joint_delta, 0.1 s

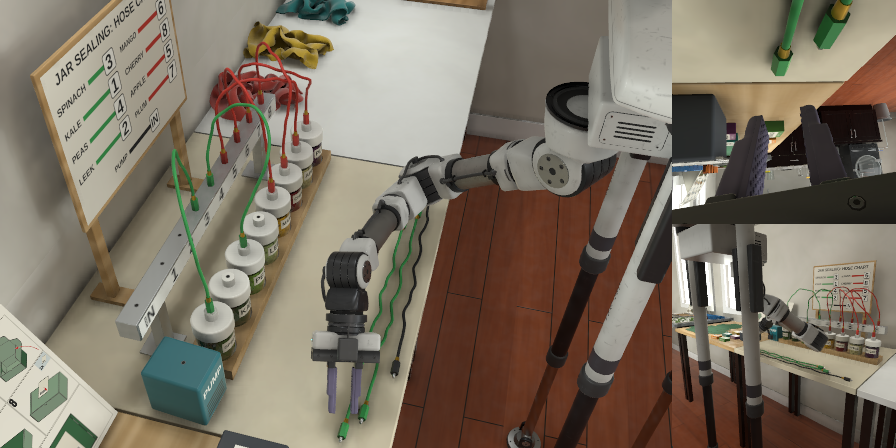R joints 36 53 -95 120 73 -58 149, 537 373 865, -16 74 -66, -95 -29 -10, 26. Torso joints 683. Base. Camera 381 1006 1896, 19 -70 -69, -97 -26 0

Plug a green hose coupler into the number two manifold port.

R540447461492470546528500
